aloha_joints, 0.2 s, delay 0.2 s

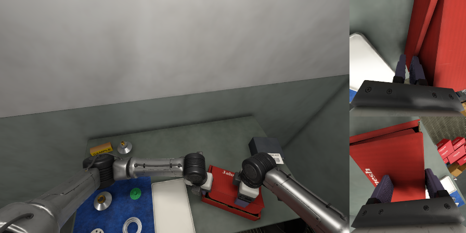R joints 74 15 -99 78 84 -81 -42, 522 -36 112, -15 -5 -99, -94 -29 16, 69. L joints 35 29 -57 103 49 -84 74, 461 92 69, 8 -25 -96, 30 -92 27, 12. Torso joints 441. Base. Camera 222 47 767, 52 40 -76, 61 -79 0
[0.607, 0.508, -0.987, 1.806, 0.852, -1.461, 1.298, 0.13, 1.297, 0.260, -1.722, 1.366, 1.472, -1.416, -0.735, 0.74, 0.441, 0.000, 0.000, 0.000]

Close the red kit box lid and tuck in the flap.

[0.606, 0.505, -0.991, 1.797, 0.844, -1.460, 1.299, 0.13, 1.275, 0.315, -1.749, 1.490, 1.313, -1.294, -0.628, 0.70, 0.441, 0.000, 0.000, 0.000]
